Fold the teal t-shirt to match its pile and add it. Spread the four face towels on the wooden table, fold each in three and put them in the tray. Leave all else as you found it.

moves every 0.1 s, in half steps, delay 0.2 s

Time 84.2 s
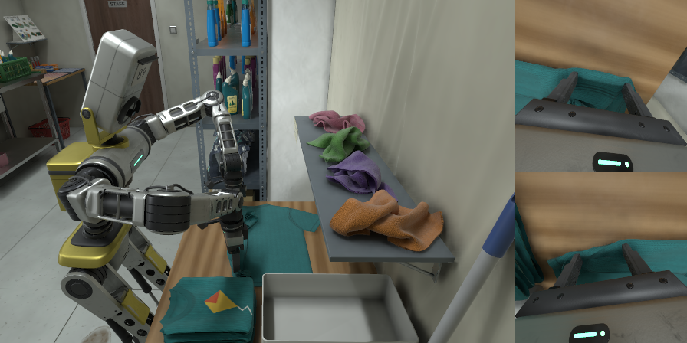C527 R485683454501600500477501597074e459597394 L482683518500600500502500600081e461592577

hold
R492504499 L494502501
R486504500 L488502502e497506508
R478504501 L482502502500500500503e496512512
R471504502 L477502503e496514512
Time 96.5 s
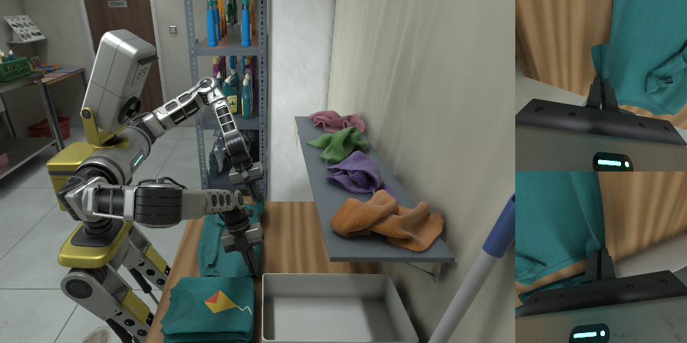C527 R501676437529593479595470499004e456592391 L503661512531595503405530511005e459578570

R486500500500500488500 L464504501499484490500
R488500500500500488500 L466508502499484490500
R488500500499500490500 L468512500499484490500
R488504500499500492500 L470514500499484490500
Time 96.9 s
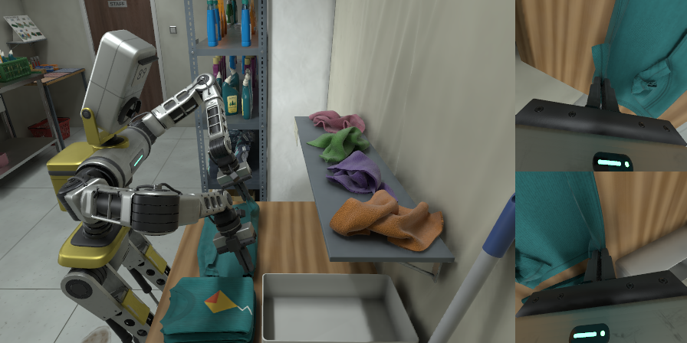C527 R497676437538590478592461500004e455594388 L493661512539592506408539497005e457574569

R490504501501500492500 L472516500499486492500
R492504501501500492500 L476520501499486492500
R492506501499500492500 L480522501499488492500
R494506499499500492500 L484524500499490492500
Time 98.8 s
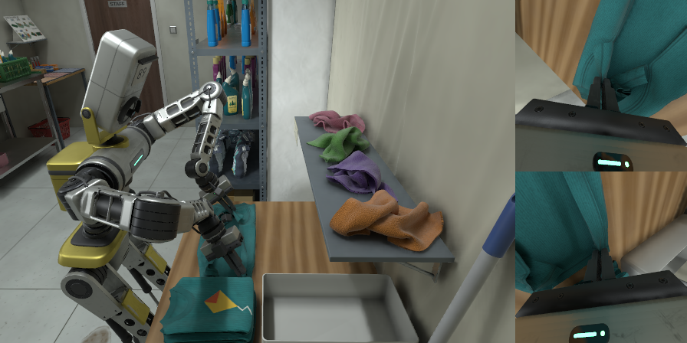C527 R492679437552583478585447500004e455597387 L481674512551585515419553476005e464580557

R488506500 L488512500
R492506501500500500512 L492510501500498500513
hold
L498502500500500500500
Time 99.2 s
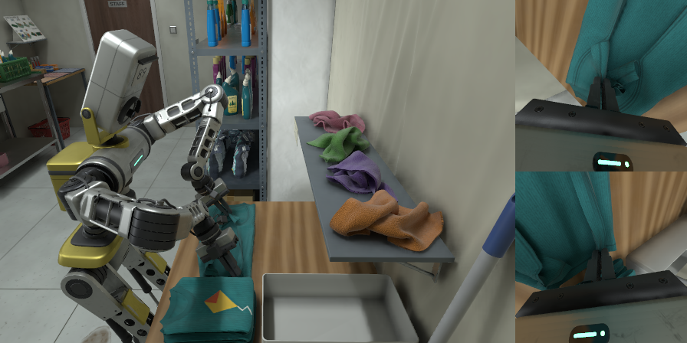C527 R489680437552583478585447500004e454601386 L477677512551585515419553476005e465582555

L500500500
R498498500 L498498500
R486494500 L488492496
R472488500500500500505 L475486493
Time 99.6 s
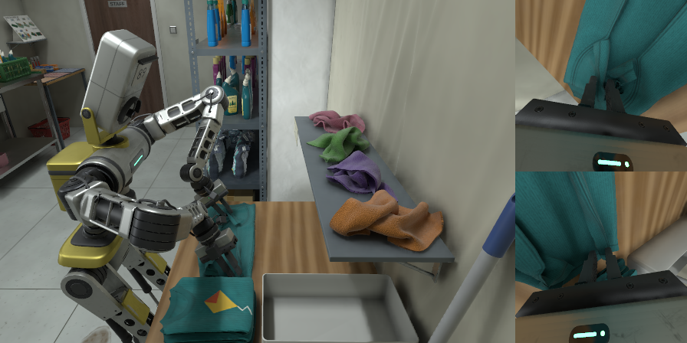C527 R488681437552583478585447500016e454601386 L477677512551585515419553475018e466583555

R472482500499500506500 L472480494499500506503
R480478499500500512503 L476476499496500512500
R488472502500500518500 L482472500494500517500
R489466505499500522503 L484468500493500521500
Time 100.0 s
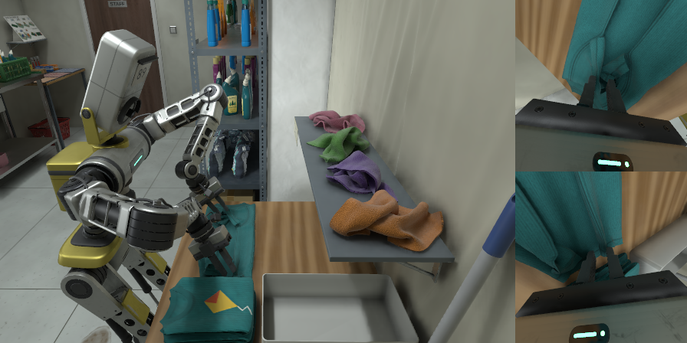C527 R483677437549584478586450500024e454600385 L472674511548586515417550475021e465581554

R491462507501500524500 L486464500493500523500
R493462509501500524500 L486464500493500523500e472478545
R494462511501500522500 L490464501493500521500
R496462512499500520503 L494468501493500519500
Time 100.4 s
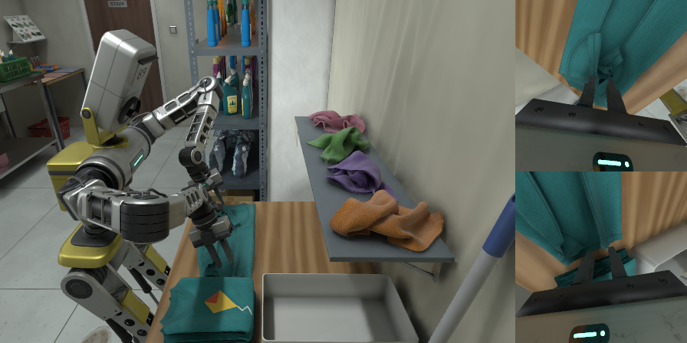C527 R481670438535591479594465500027e451594384 L468667511534594510411535473021e460576564

R498468512500500516500 L496474501496500516500
R499476510500500512500 L498480502498500512500
R499486506 L498488502
hold
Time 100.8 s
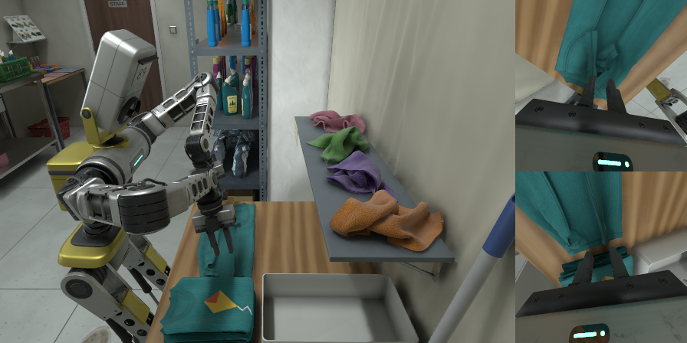C527 R480663441522595479597478500030e451590385 L467660512521597506407522472021e456574572

hold
hold
R504500499502506502500e498494500 L504506503498498502500
R508500497506514503500 L507510505497496506497
R514498498508520503500 L511514508497496508500
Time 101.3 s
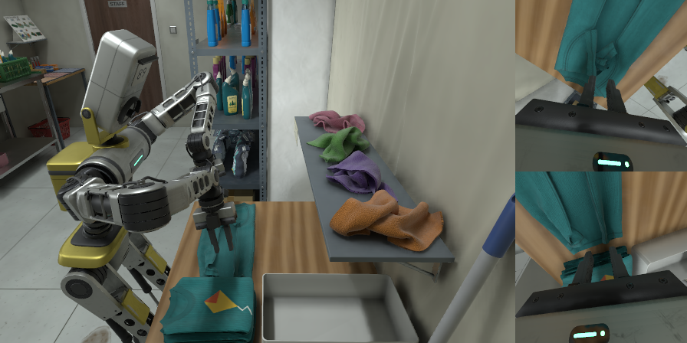C527 R480661441520596479598479500030e451589386 L467659512520598506406521472021e455574573

R516498498509524505503 L513518508497494510500
R518498498511528506500 L513526508496494512500
R523498497513532506500 L513530508496492512496
R525498497513534506500 L511532508494492511500
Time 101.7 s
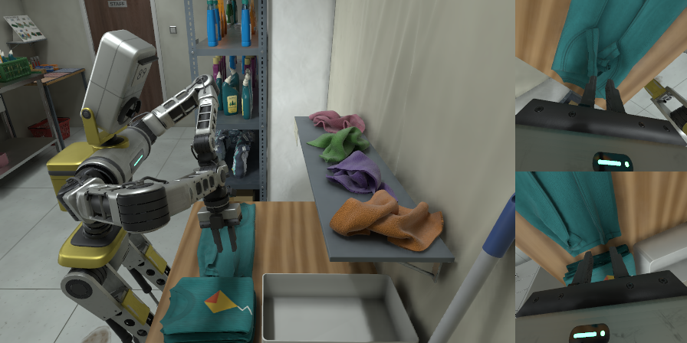C527 R483661441515597482597482485033e451589385 L469662513514599505406515468018e455577576

R523496497513534506500 L507534505494492511500
R523496497513532506500 L503536504494492511500e508520501
R523496497513532506503 L502536502497494510500e510520499
R520498499512530504500 L500534500497496506500e511522495
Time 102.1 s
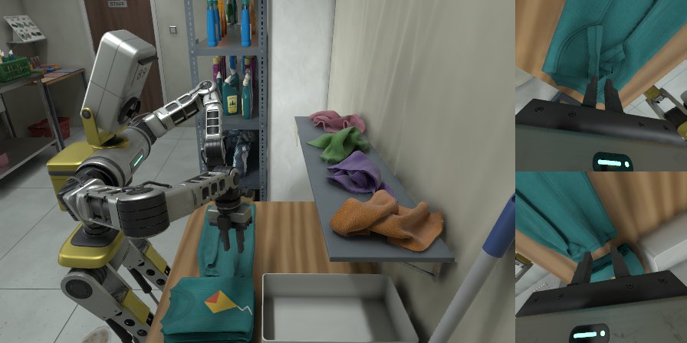C527 R488660440507599489591489460033e451591384 L471669515505600502408505462014e457583578

R518498500512526504500 L500534500
R514498500510522503500 L500530500500500500500
R512498498506516503500 L500524500
R506498499502508502500 L500512500500500500497
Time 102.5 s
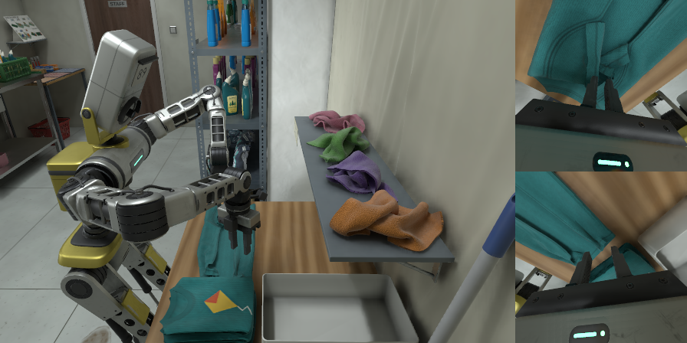C527 R492660440502600496581496442036e450593383 L471676515500600500409500459014e459588578

R502500500500502500500
L500500500
hold
hold
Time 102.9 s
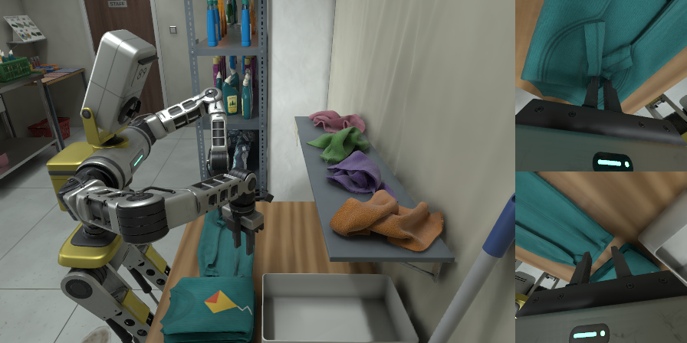C527 R494659440500600500575500434036e450594383 L471680515500600500409500459011e460589577

hold
R500500500500504500500 L501482496500496500504
R500500500500508500500 L501464494500492500510
R500500500500512500500 L499454490500488500500
R502500500500514500500 L498454486498484498500
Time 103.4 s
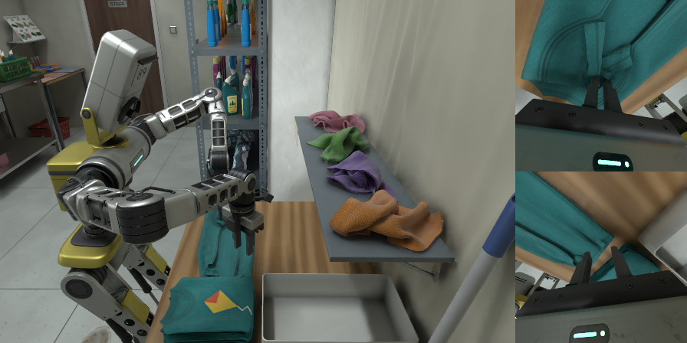C527 R494660440500600500575500433036e450594383 L471679515500600500409500458015e460589577

R502500498500518500500 L499464478497478496500
R500500498500520500500 L498474471493474493504
R500502498500520500500 L496480465491474491500e501478480
R502502500500520500500 L497480461493474489500
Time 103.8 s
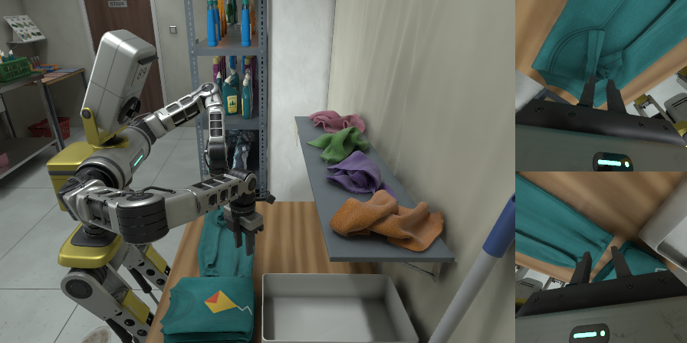C527 R494660440500600500568500427036e451594383 L471670512502600499414501450021e458584577

R502504498500520500500 L496484457493472491500
R500504498500520500500 L496486453491472491504
R500504498500520500500e498494500 L495486449491474491500
R500504498500520500500 L495488447491474489500
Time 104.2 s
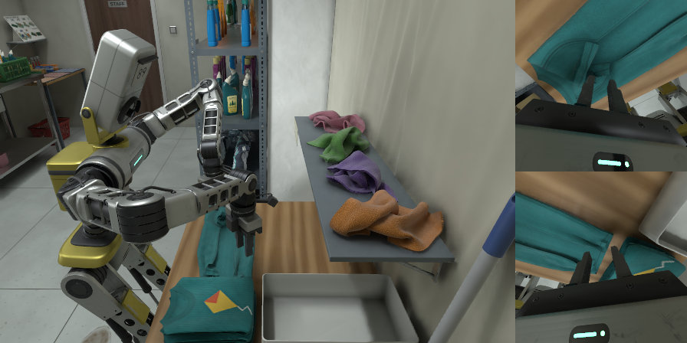C527 R494660439500600500556500417036e451593383 L470666504509599495426503433025e459579571

R502504498500520500500 L495490445491472489500
R500506498500520500500 L495490443493472491504
R500506498500520500500 L496492441493472491500e505482434
R500508498500520500500 L494494439491472491500
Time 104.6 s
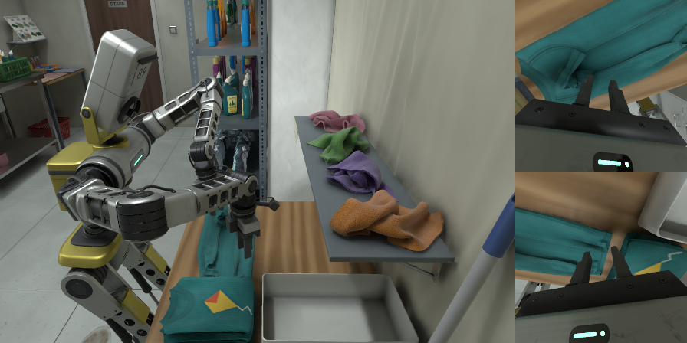C527 R494661439500600500543500410036e451593383 L469663493518598491441504419029e461576561

R500508498500520500500 L492496438491472491500
R500508498500518500500 L494496439491474491503
R501508496500518500500 L494498437493476491500
R501508496500520500500 L494502435495478491500
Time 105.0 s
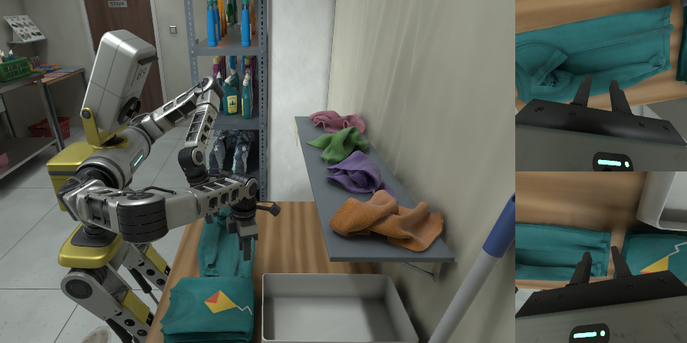C527 R494662439500600500529500404036e451593383 L468661480527596490459502409033e462573546

R501510496500520500500 L496508425497480494500
R500510498500520500500 L499514415499482496500e488516406
R500512498500520500500 L500520409501484496500
R501512496500518500500 L499524413501484496500e489544412
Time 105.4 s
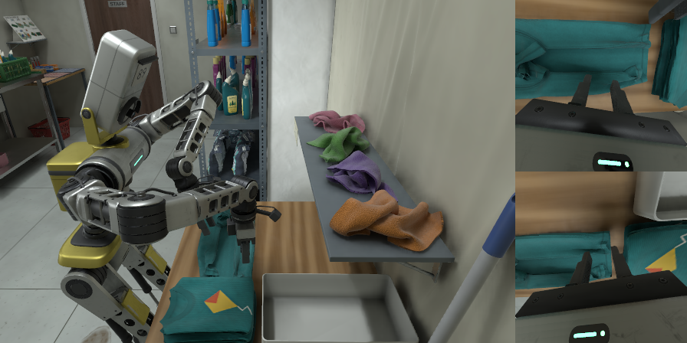C527 R494664438500600500515500401036e451594383 L467661466535593492476500403036e461574529

R501516496500514500500 L499524429499486496500e498554437
R500520498 L501524448499490496500e502554456
R500522498500504500500 L502522456499492496500e519590476
R501530496 L503526464498492498500e531628494
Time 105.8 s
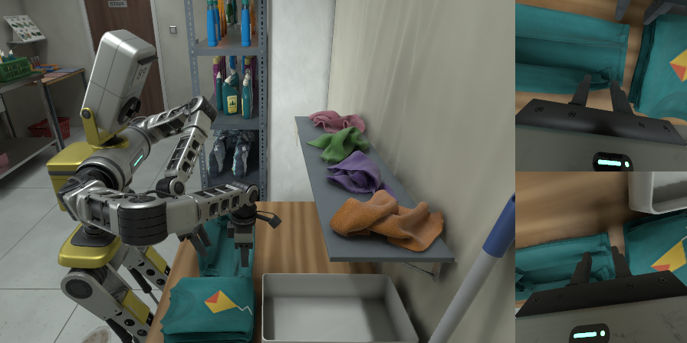C527 R495667437500600500501500400036e451595383 L466666447538593497489501401036e459583510

R501542496 L503532474498492498500e524654499
R500544498 L502536484498494498500e506642501
R500536498 L499540492e494612501
R498522498 L500530498500498498500e492564501
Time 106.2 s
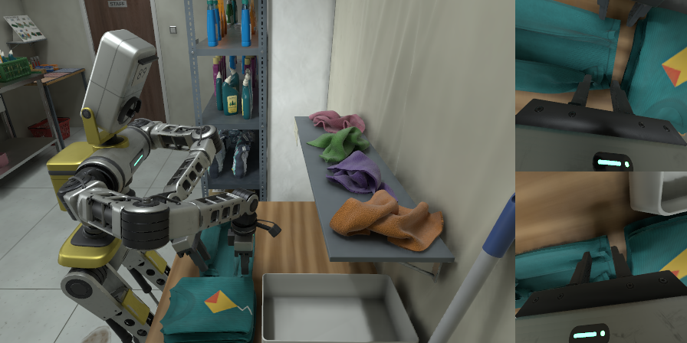C527 R495674436499600500498500400036e451598383 L467672438540592499496500400036e463608507

R500510498
L500502498
hold
hold
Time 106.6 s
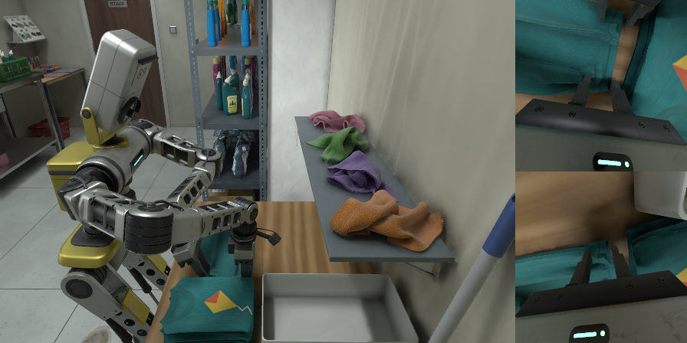C527 R495679436500600500498500400036e452600383 L467678437541591500499500400036e462623507

R500500500502500500500 L500500502500504500500
R502502502 L500500502500508500500
R501506504504500499500 L501502504500512500500
R503508506506500499500 L503504506500516500500
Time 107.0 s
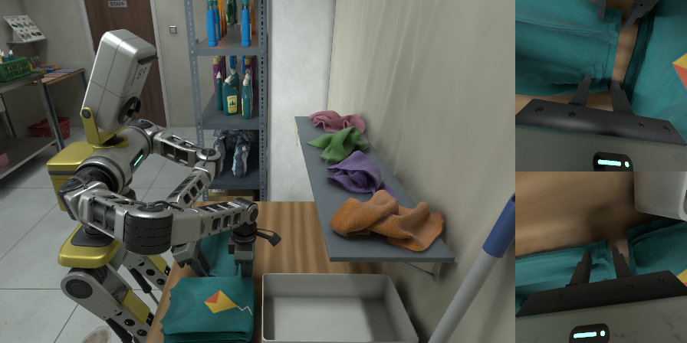C527 R495680436500600500498500400036e452600383 L467678437541591499497500400036e462623507

R501510506 L503508504500520500500
R501512504504500501500 L504510503500522500500
R500514502504500501500 L502514502500516500500
R500512502502500500497 L500516500500508500500
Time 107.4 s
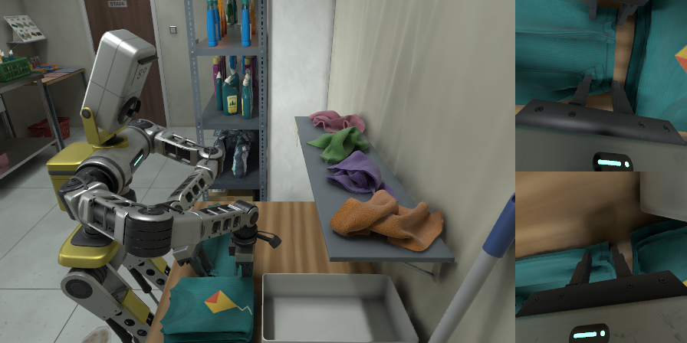C527 R495681437500600504498504400036e452602383 L467679438540591493484500401036e464623510

L498514498500504502500
R500504500 L500508500
hold
L500502500500500500500
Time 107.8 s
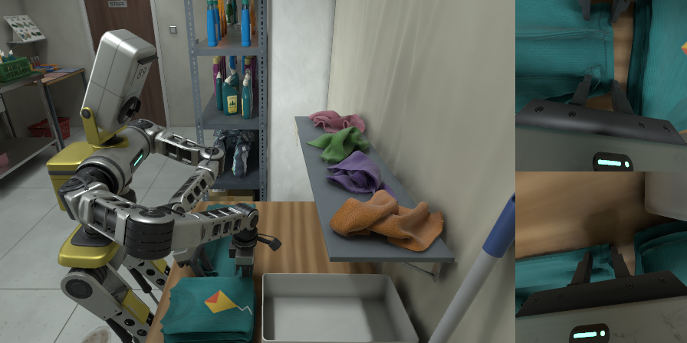C527 R495683438500600505498505400033e452603383 L467682438540591491477500403036e465624512

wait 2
R500502500500500500503 L500504500508500501500
R500502500500500500497 L500506500516500500494
R500502500 L502504502514500500500
R500502502500500500493 L501504504506500501493
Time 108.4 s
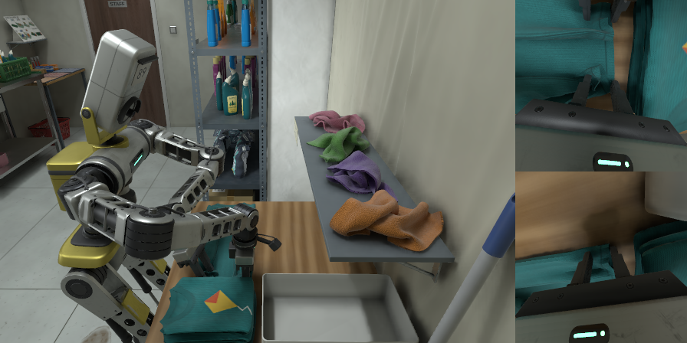C527 R495683438500600505498505400036e452603383 L467682438540592493477502403036e464624511

R501502504 L501504506
R501502506500500500495 L501504504500500500495
R499502506 L501502506
R499502504500500500495 L501502506500498500495
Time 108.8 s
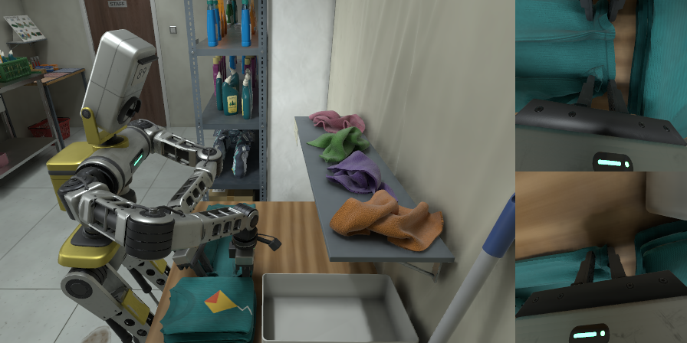C527 R495683438500600505498505400025e452603383 L467682438540592498477508403025e463623509

R499502504 L503504506
R501502504500500500493 L501504504500500500492
R501502508500500500493 L501504506500500500493
R501502508 L503504508500500500495
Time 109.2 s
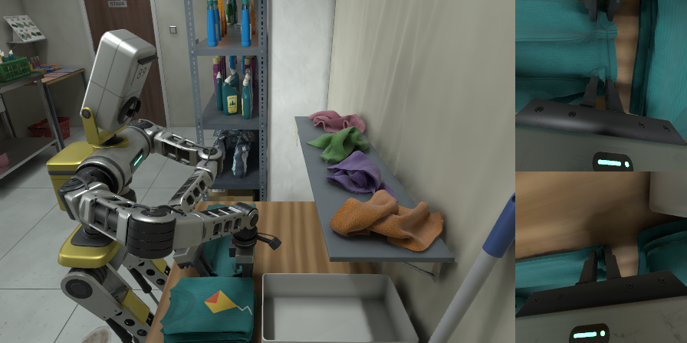C527 R495683439500600505498505400015e453603383 L468682440540592498477508403015e464623510

hold
hold
L502504502
hold
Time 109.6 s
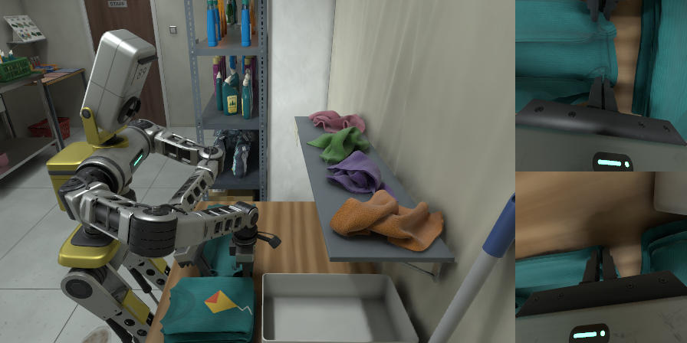C527 R495683440500600505498505400007e454603384 L468682441540592498477508403002e464623511

hold
L500496500500500502500
L498486500497500504500
L494476497495498505500
L489470494495498505500
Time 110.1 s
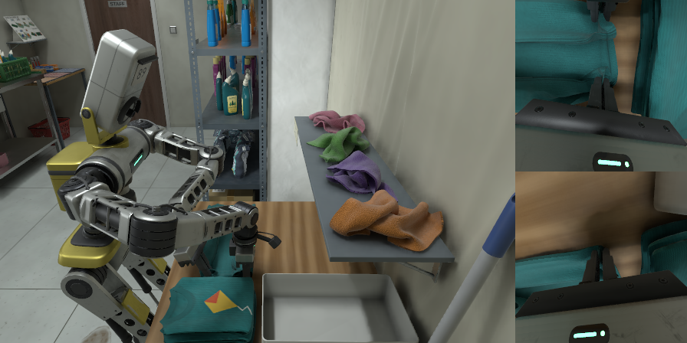C527 R495683440500600505498505400007e454603384 L468681441539592498477507403002e464623511

L485466492495500505500
L483464492493500507500
L479464493490498513500
L475464493490496515500
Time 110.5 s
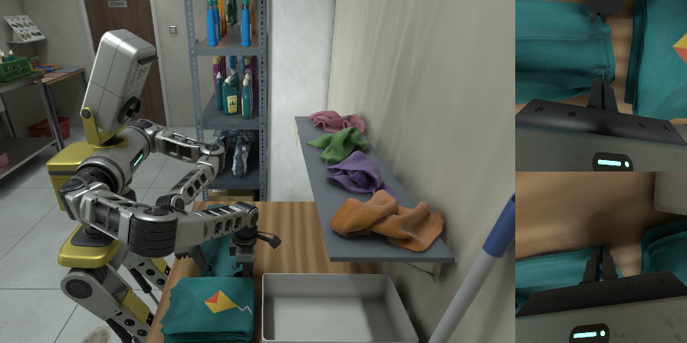C527 R495683440500600505498505400007e454603384 L465675439535593494477503403002e465621512

L469466492489494519500
L465470491487492521500
L465480493489494521500
L462492495491496519500
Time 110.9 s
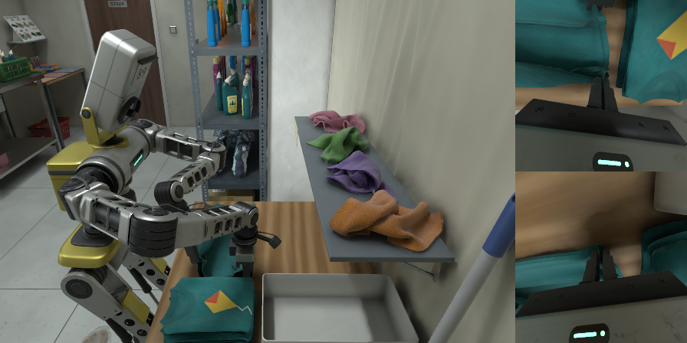C527 R495683440500600505498505400007e454603384 L459667438524596488481492402002e466620513

L462504497493496519500
L464514499494496517500
L466522500494498517500
L468526500496498516500
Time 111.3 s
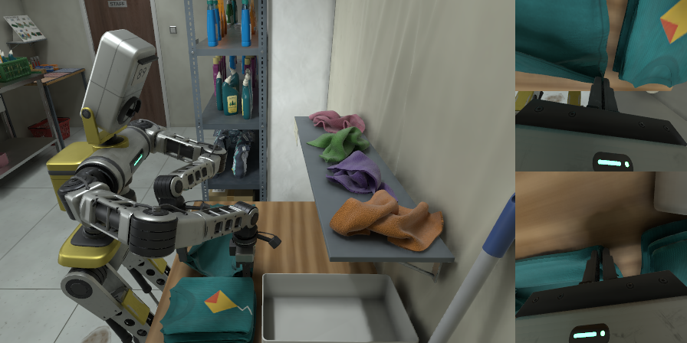C527 R495683440500600505498505400007e454603384 L451666437511598482486484402002e466623515

L474524501496498512500
L480520501497500508500
L490512503499500506500
hold
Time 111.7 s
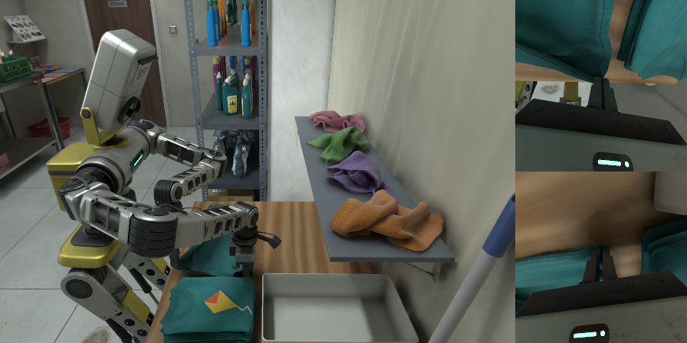C527 R495683440500600505498505400007e454603384 L444671437501598479489479403002e465629516

hold
hold
hold
L498510498
L495520495498498500500
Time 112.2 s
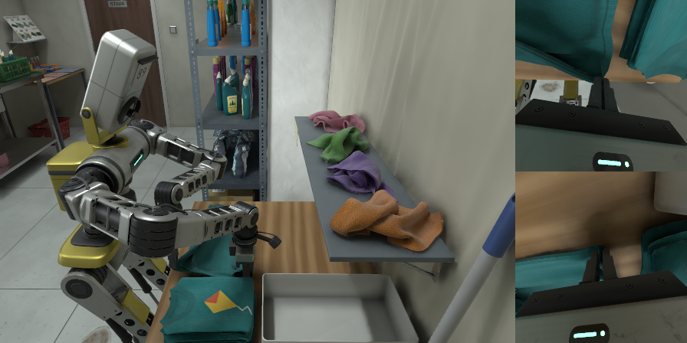C527 R495683440500600505498505400007e454603384 L444672437499598479489479403002e465630517

L493526495496498499500
L495528495496498501500
L499520496496498501500
L504508497
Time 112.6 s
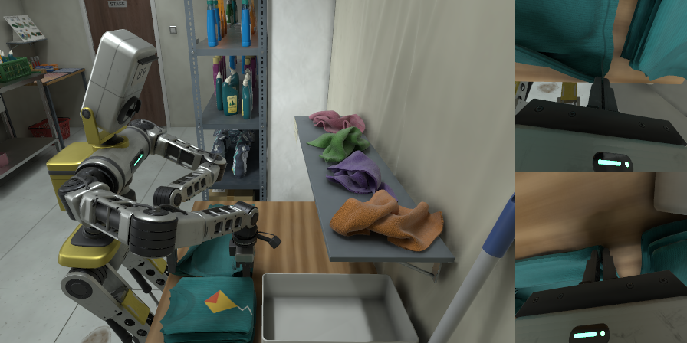C527 R495683440500600505498505400007e454603384 L443676436500597478490478403002e465632517

L516496498498500500500
L526486499
L534484500498500500500
L536488499496498497500
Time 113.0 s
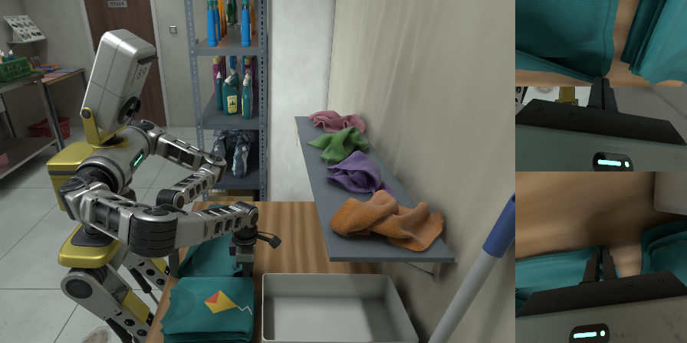C527 R495683440500600505498505400007e454603384 L444678436499597476491476403002e464634518

L538494499489496492500
L538500499481496487500
L536506499481496487500
L533510498485496490500
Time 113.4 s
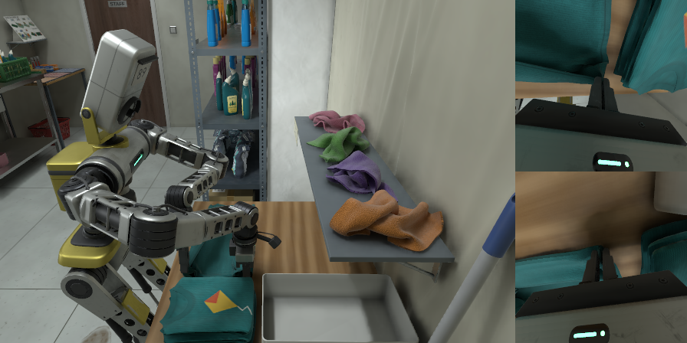C527 R495683440500600505498505400007e454603384 L452675436502596472491473404002e466632521

L529512498491498495500
L522514499
L518514498
L512512498
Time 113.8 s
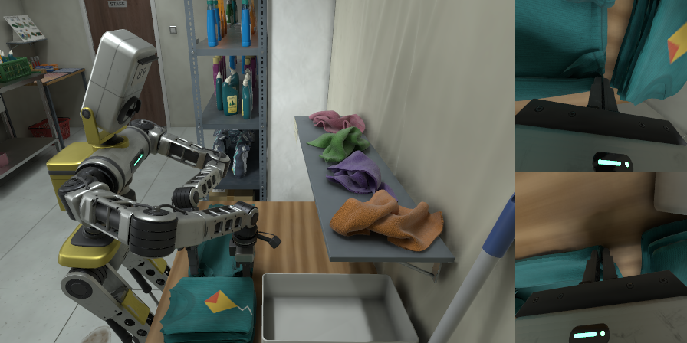C527 R495683440500600505498505400007e454603384 L459677435510592462491463408002e467634527

hold
L502502500
hold
hold
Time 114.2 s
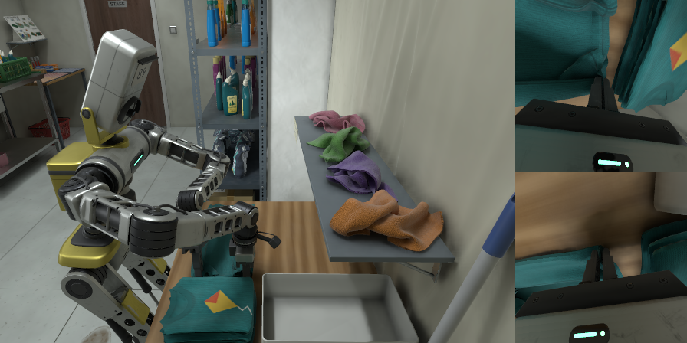C527 R495683440500600505498505400007e454603384 L462679435510592462491463408002e467635527

hold
L504500499501500496500
L508500497503500490500
L512500498504498484500
L516502498507496481500
L516500498506498483500
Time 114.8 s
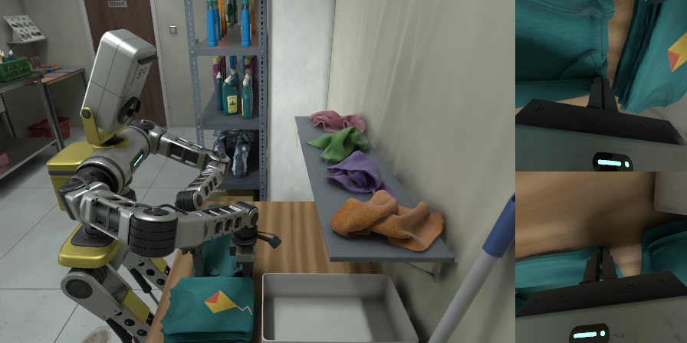C527 R495683440500600505498505400007e454603384 L463679435514592463490465407002e467634526

L510500497504498488514
L506500499
L502500500500500498500
hold
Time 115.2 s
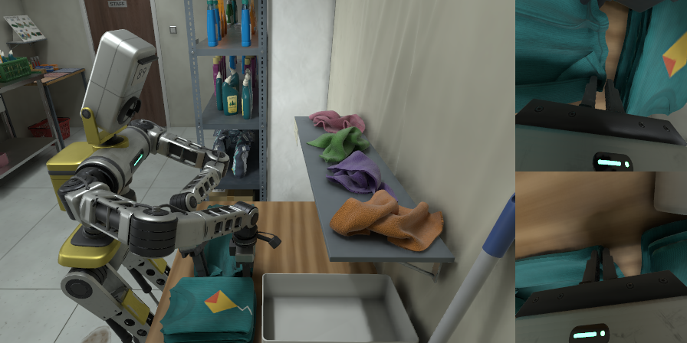C527 R495683440500600505498505400007e454603384 L465679434525591467488469406016e467632523

L500498500500500500506
L499490504502500500500
L499482508504500501504
L497480508510502499500
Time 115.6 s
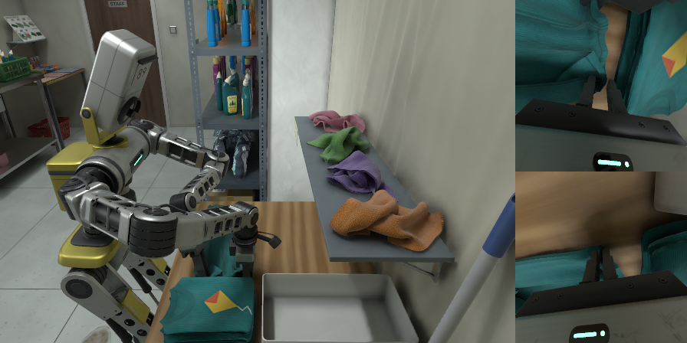C527 R495683440500600505498505400007e454603384 L466679435525591467488469406022e467632523

L495484509518506498504
L493490509524506499500
L491492509524504499504
L487494508524504499500
